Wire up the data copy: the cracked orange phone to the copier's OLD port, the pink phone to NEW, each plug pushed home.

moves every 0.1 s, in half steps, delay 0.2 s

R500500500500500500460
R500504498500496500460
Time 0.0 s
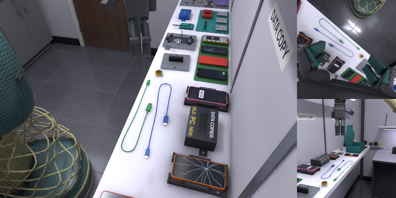C545 R490580385499600500487500599112e413500296

R500512496500488500460
R503526494500474500460
R505538491500460500467
R506548487500454500500e528538471
R506552485500452500500e528544469
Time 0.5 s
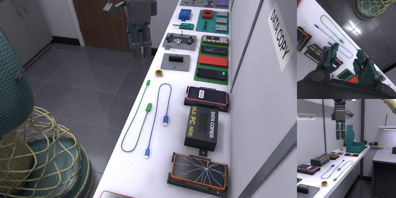C545 R491584384499600500472500596042e414502294

R506554483500450500500e528542471
R504556484500450500500e525542473
R506556487500452500500e525542475
R506558485500454500500e523542477
R506562485500454500500e523540479
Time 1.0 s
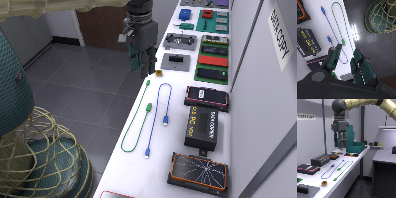C545 R492599379499600500431500573036e422513286

R504564484500456500500e523542479
R506568485500458500500e523542481
R506574485500462500500e522542485
R506574485500472500500e520538488
R503568488500484500500e519530494
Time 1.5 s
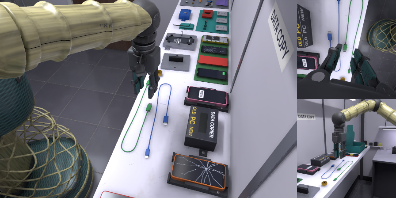C545 R494617375499600499407499538036e428525280

R501552494500492498500e515522496
R500534498e510514499
R500516500e504506500
Re502502502
hold
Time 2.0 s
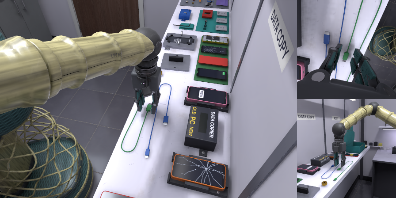C545 R495631373499600499404499527036e433532278

R498500500
R498500500500500500491
R500506502
R500518504
R498524504
R498524502
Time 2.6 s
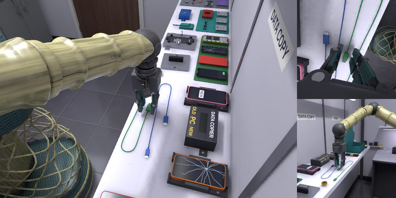C545 R495632373499600500404500527027e433533278

R500516502
R500510502
R500508502500500500490
R500508502500500500473
hold
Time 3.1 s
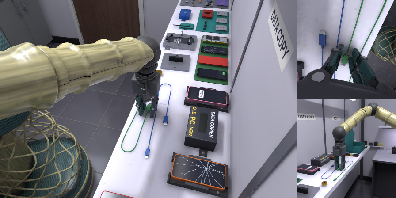C545 R494637373499600500404499527027e435534279

hold
hold
hold
R502492500e500502498
R502478496498504500500e495498495
R506466485500518500500
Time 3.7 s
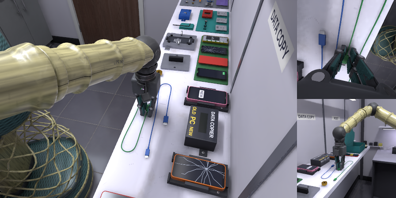C545 R494637373499600500404499527015e435534279

R507464473500534500500
R510474465500546500500
R512484465498552500500
R512492467498554502500e485490492
R512494469500554500500e487492492
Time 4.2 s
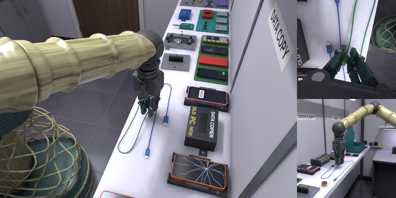C545 R497630367499600500415499553015e430531276

R516496470500554500500e489490495
R518496470498554500500e490488501
R518500472498554500500e492488503
R518502472498554500500e492488503
R519502472498554498500e495486505
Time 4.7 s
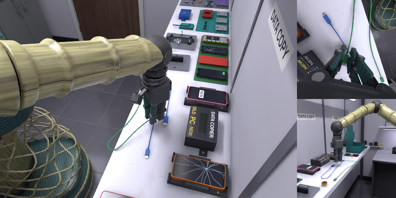C545 R501629358499600499453500588015e426528275

R521504474498554498500e497488508
R523504477500554498500
R525506477500552500500
R525508477500544500500
R524510481498536500500
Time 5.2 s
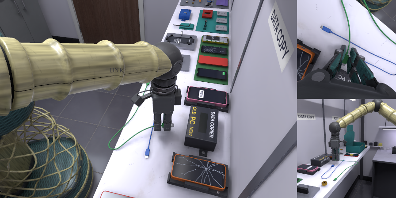C545 R507630350499600499504501600015e425525276

R520510486498522500500e507504505
R513510492e506510497
R507506495e504506498
R502500500500500498500
R500498502
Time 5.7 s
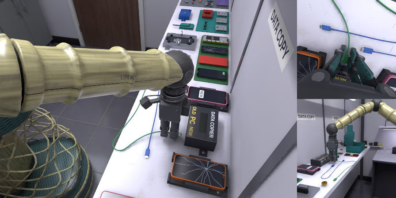C545 R512633346498600499526502597015e427525279

hold
hold
R504500500502500500500
R508498501
R510498501502500500500
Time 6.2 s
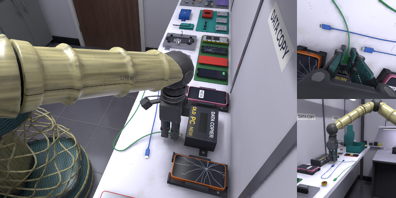C545 R513633346499600499526501596015e427525279

R510500499
R510500497
R508498499
R508498499
R510500497
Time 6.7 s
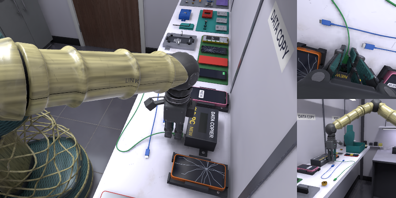C545 R515632346499600500526500596015e428526279

R512500497
R514500498
R517500496
R515500496
R515500496
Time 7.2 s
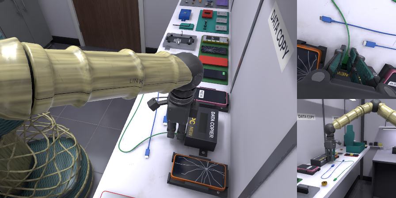C545 R517632345498600500526500596015e429527280

hold
hold
R506500499
R500500500
R498500500
hold
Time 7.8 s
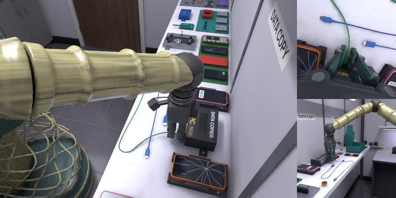C545 R517632345498600500526500597015e429527280

R498500502
hold
hold
R498498502500500500510
R498498502500500500509
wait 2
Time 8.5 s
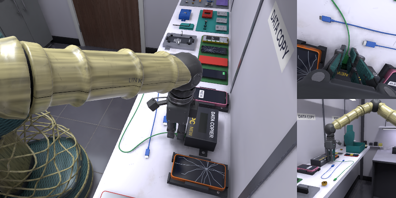C545 R517633345499600500526500597017e429526280

R498492502500500500512
R498476504e495496495
R492464517500492500500e492492499
R481462538500480500500e495488507
R475470553500466500500e501490512
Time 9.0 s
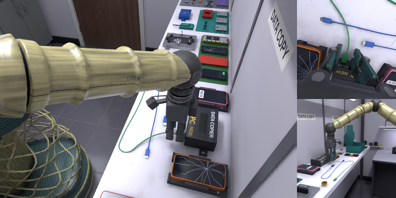C545 R517630346499600500526500597036e428525279

R477482558500454500500e508496513
R479492556500450500500e513504512
R479496556500448500500e515508512
R477500556500448500500e517508512
R477500556500448500500e518508514
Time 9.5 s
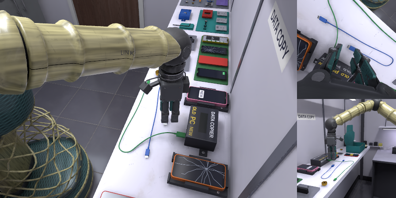C545 R511624359500600500492500600036e428523282

R479502558500450502500e520508517
R479504560500450502500e522508521
R478504562502450500500e522508521
R478504562502450500500e521508523
R476506562500452500500e523508527
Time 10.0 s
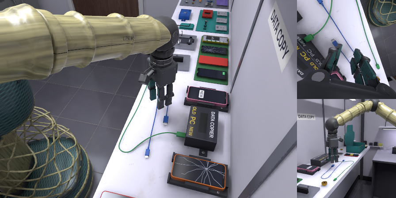C545 R505624374499600499446500584036e434525287

R476508566500454500500e524508531
R475510570502454500500e526508533
R475514570502456500500e528508536
R478516566500462500500e528508538
R479518560500470500500e524508537
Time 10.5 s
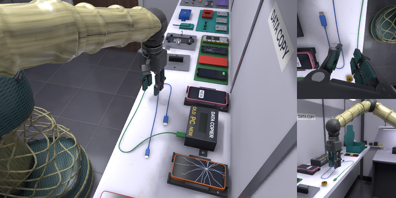C545 R499626392499600500414499551036e441527295

R484518546502482500500e518508530
R491516527502492500500e512506518
R494512513e507504509
hold
hold
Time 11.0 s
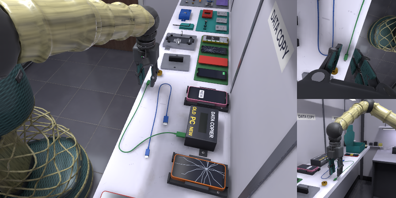C545 R494631406499600500404499528036e446529304

hold
R498512502500498500487
R496522503
R496526503498498500500
R498522504
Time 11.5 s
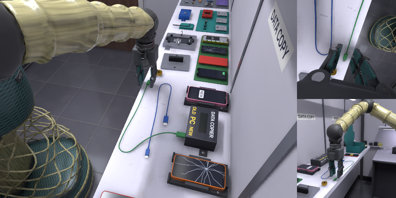C545 R493632407499600500404499528035e447530305

R500514502
R500506500
R500504500500500500490
R500504500500500500490
R500504500500500500490
